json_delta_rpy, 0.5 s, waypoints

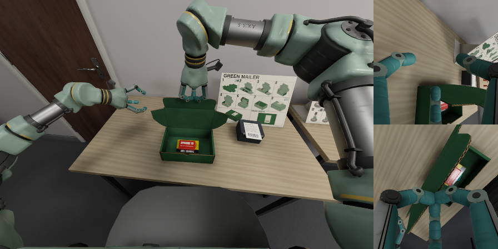R 518 -19 1097, 20 -1 -98, -98 6 -20, 0, tips 0 -8 132, 7 1 132, -7 2 132. L 627 238 1012, 61 -59 -53, 39 -36 84, 70, tips 0 43 145, 37 -21 146, -37 -22 145. Base. Head 1 45. Camera 103 3 1376, 70 1 -71, 1 -100 0

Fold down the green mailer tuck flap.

{"right": {"position": {"x": -32.0, "y": 3.1, "z": -64.1}, "rotation": {"roll": 6.5, "pitch": -14.5, "yaw": 1.6}, "grip": 0.05, "thumb": {"thumb_x": 0.0, "thumb_y": 14.2, "thumb_z": -9.8}, "index": {"index_x": -19.9, "index_y": -8.7, "index_z": -16.6}, "middle": {"middle_x": 20.2, "middle_y": -9.7, "middle_z": -16.6}}, "left": {"position": {"x": 2.6, "y": 0.5, "z": -1.5}, "rotation": {"roll": 0.0, "pitch": 0.1, "yaw": 0.0}, "thumb": {"thumb_x": 0.0, "thumb_y": 0.5, "thumb_z": 0.5}, "index": {"index_x": 0.1, "index_y": 0.2, "index_z": 0.3}, "middle": {"middle_x": 0.3, "middle_y": -0.1, "middle_z": 0.1}}, "base": {"forward": 0.0, "left": 0.1, "turn_left": 0.0}, "head": {"pan": -0.1, "tilt": 0.0}}
